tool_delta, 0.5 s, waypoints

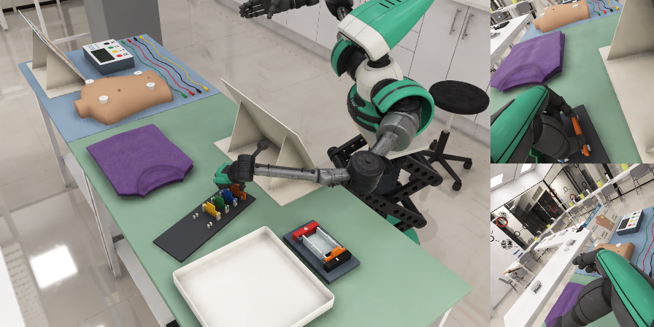R 40 537 1521, -58 24 -77, -80 -2 60, 96, tips 15 -12 123, 21 106 124, 4 106 125, -13 107 122, -28 104 102. L -25 935 1065, 21 94 28, 77 1 -63, 15, tips 15 -24 125, 16 -64 126, 7 -44 69, -10 -40 61, -21 -40 55. Base. Camera 987, 0 62 78, 100 -1 0

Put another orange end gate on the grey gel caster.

R500500500 L516501458500500499486t501487497i502513496m500500496r500500497l500499497 B500500500
